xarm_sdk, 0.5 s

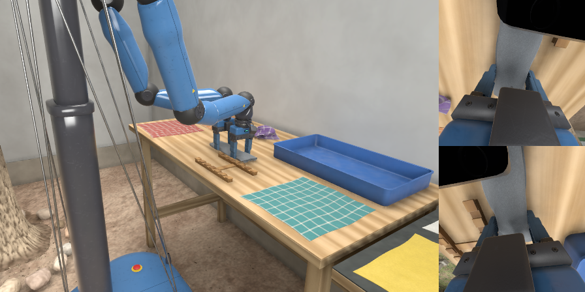R 494 -59 15, -2 4 -100, 100 1 -2, 62. L 493 65 15, 0 -3 -100, -100 0 0, 62. Base. Camera -263 -1061 478, 52 79 -32, 84 -54 1
right.set_servo_cartesian([493.7, -59.0, 15.4, -179.1, -2.2, 90.3])
right.set_gripper_position(560)
left.set_servo_cartesian([492.7, 65.1, 15.5, 179.8, -1.6, -89.9])
left.set_gripper_position(562)
base.move(0.0, 0.0, 0.0)

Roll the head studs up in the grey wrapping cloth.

right.set_servo_cartesian([494.5, -59.0, 14.5, -179.1, -2.2, 90.3])
right.set_gripper_position(538)
left.set_servo_cartesian([493.0, 64.7, 15.1, 179.9, -1.6, -90.1])
left.set_gripper_position(545)
base.move(0.0, 22.7, -0.1)
